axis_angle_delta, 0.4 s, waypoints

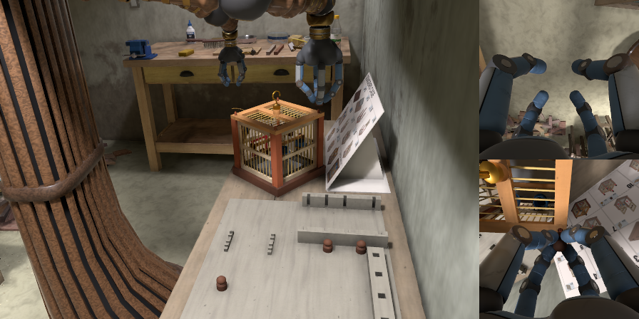R 713 115 271, 0 -1 -100, 100 1 0, 15, tips 0 -15 177, 17 0 178, -1 20 178, -18 0 178. L 367 941 106, -1 0 -100, 67 -74 -1, 60, tips 0 40 179, 40 0 179, 0 -40 178, -40 0 178. Camera 584 -1123 673, -9 89 -44, 100 7 -7

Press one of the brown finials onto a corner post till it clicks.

right position: 0.0 0.2 -0.6; rotation: 0.71 -0.56 0.43 0.4; gripper: 0.1; thumb: 0.0 2.8 -2.1; index: -4.2 -0.2 -3.5; middle: 0.0 -4.1 -3.2; ring: 4.3 0.0 -3.4
left position: 0.0 -0.1 0.1; gripper: 6.0; thumb: 0.0 0.0 0.0; index: 0.0 0.0 0.0; middle: 0.0 0.0 0.0; ring: 0.0 0.0 0.0
